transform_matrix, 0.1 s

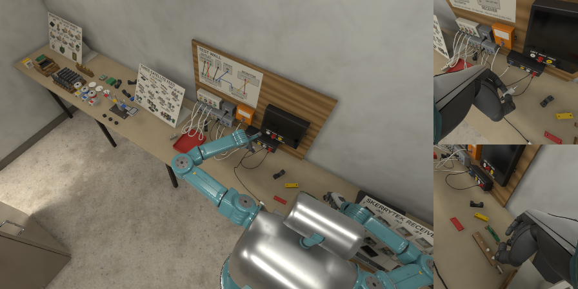R 399 -73 202, -12 18 -98, 91 41 -4, 11, tips 18 29 106, 18 65 107, 6 44 74. L 407 379 297, 14 -56 -82, -52 -74 42, 0, tips 20 -36 106, 19 -55 108, 6 -46 63. Base. Camera -259 152 1418, 44 30 -84, 57 -82 1
right matrix: -0.392 0.912 -0.122 0.399 0.895 0.408 0.179 -0.073 0.213 -0.039 -0.976 0.202; gripper: 0.011; thumb: 0.018 0.029 0.106; index: 0.018 0.065 0.107; middle: 0.006 0.044 0.074
left matrix: 0.841 -0.521 0.143 0.407 -0.366 -0.743 -0.560 0.379 0.398 0.419 -0.816 0.297; gripper: 0.000; thumb: 0.020 -0.036 0.106; index: 0.019 -0.055 0.108; middle: 0.006 -0.046 0.063
base: 0.000 0.000 0.000

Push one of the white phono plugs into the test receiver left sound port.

right matrix: -0.392 0.912 -0.122 0.399 0.895 0.408 0.179 -0.074 0.213 -0.039 -0.976 0.202; thumb: 0.018 0.028 0.106; index: 0.017 0.065 0.107
left matrix: 0.854 -0.438 0.282 0.428 -0.262 -0.829 -0.494 0.411 0.450 0.348 -0.822 0.252; thumb: 0.022 -0.054 0.096; index: 0.023 -0.038 0.095; middle: 0.006 -0.046 0.062
